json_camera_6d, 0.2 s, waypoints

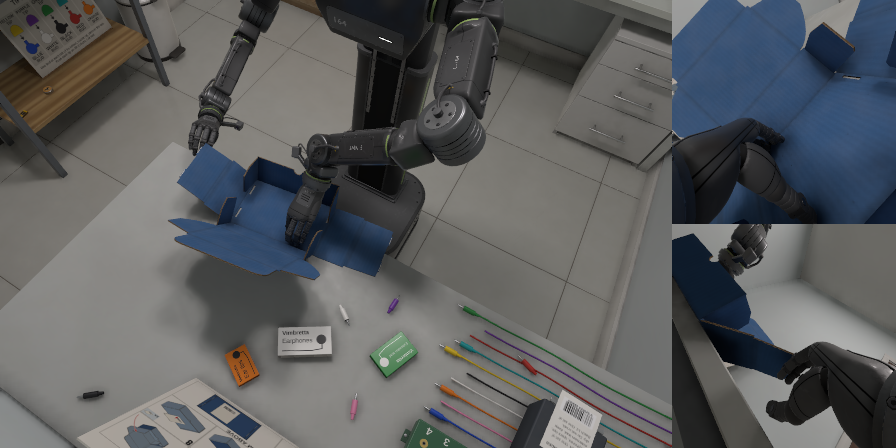R -331 -169 1129, -21 97 -13, 28 -7 -96, 30, tips 13 19 104, 18 61 106, 4 63 105, -11 61 102, -23 63 92. L -86 -3 1073, -4 52 85, 51 -72 46, 81, tips 13 11 103, 17 -86 105, 5 -92 103, -10 -90 102, -23 -88 86. Base. Camera 1740, 3 -50 -86
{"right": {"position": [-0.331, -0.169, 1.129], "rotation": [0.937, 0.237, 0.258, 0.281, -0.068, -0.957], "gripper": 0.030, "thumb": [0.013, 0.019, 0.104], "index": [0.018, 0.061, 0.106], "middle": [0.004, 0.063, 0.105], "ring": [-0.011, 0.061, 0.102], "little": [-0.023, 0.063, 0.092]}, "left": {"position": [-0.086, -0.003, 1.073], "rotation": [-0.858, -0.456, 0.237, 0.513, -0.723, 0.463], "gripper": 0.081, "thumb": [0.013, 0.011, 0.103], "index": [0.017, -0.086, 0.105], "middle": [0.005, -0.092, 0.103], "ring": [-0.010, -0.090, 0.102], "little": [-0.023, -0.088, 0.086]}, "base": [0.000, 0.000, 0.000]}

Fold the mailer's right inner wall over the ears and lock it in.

{"right": {"position": [-0.332, -0.149, 1.108], "rotation": [0.934, 0.204, 0.294, 0.307, -0.033, -0.951], "gripper": 0.027, "thumb": [0.013, 0.021, 0.104], "index": [0.018, 0.061, 0.105], "middle": [0.004, 0.063, 0.104], "ring": [-0.011, 0.062, 0.102], "little": [-0.023, 0.062, 0.092]}, "left": {"position": [-0.084, 0.003, 1.082], "rotation": [-0.861, -0.451, 0.235, 0.508, -0.738, 0.445], "gripper": 0.072, "thumb": [0.013, 0.007, 0.104], "index": [0.017, -0.087, 0.105], "middle": [0.003, -0.088, 0.105], "ring": [-0.010, -0.091, 0.102], "little": [-0.023, -0.089, 0.085]}, "base": [0.000, 0.000, 0.000]}
